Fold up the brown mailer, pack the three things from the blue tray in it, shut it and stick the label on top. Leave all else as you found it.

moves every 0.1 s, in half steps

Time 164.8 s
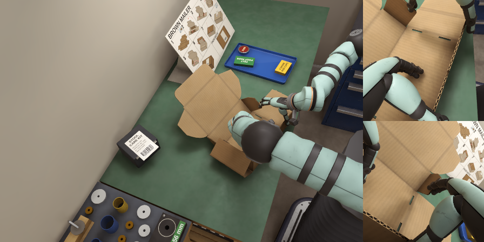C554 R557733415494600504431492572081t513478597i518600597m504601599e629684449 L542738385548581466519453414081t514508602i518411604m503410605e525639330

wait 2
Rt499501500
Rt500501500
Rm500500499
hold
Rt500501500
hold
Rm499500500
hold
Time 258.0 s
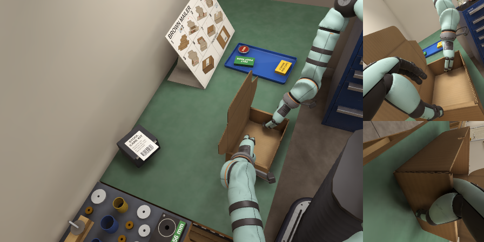C554 R554743415458584534443505418004t511539603i518556604m504557604e611644452 L528707361526592528495531405053t513494605i518427605m504428605e524667256

R500508506 L470470498536492475500
R501508504 L470470498534492474500
L471472500534492474500
L471472500537492473500
L473472501537492473500
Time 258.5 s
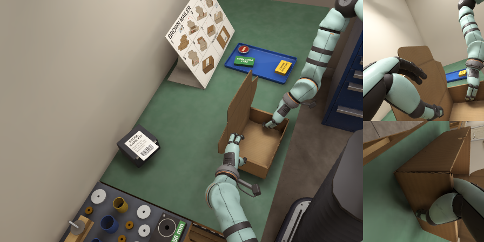C554 R554744415458584534443505418004t511539603i518556604m504557604e612644452 L521699360541572556511557419053t513494605i518427605m504428605e533681252

L473472501536492475500e545578519
L473472501534490474500e549584533
L470472504537490473500e549582547
L465472507537492473500e545572561
L463480512529494477500e531554565
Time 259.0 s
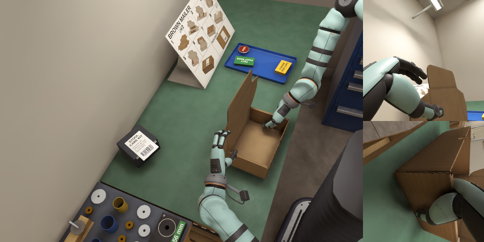C554 R554744415458584534443505418004t511540603i518556604m504557604e612644452 L511689361550534580534577446053t513494605i518427605m504428605e545702262

Rt505525486i499486495m500491497 L461488520521494485500e515534565
L454498529510496493500e496518572
L451504534503498497500e486504573
L468504524501500498500e489498547
hold
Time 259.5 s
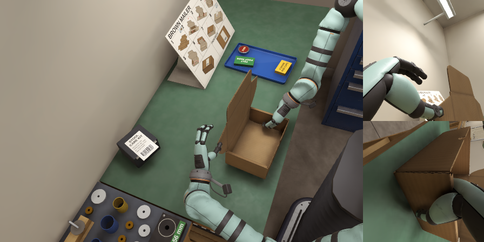C554 R554744415458584534443505418004t511539603i518556604m504556604e612644452 L500689367550524583540579453053t513494605i518427605m504428605e544706279

R501508504
hold
hold
hold
L501498504
hold
